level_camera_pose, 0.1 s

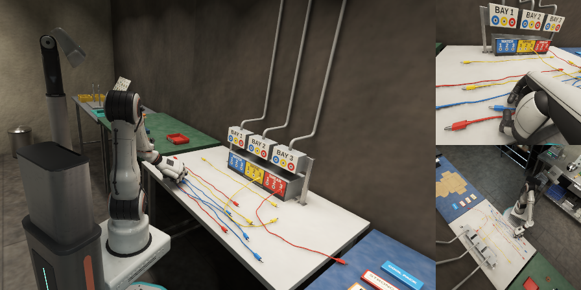R -183 680 1236, -2 89 46, 100 0 4, 6, tips 25 47 154, 26 87 156, 9 62 105, -14 57 94, -30 55 84. Base. Camera 686, 3 35 94, 100 -9 0
R454670559498589546600500504006t500500500i500500500m500500500r500500500l500500500 B500500500

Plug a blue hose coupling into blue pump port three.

R454673559498589546600500504001t500503499i500496499r500500498
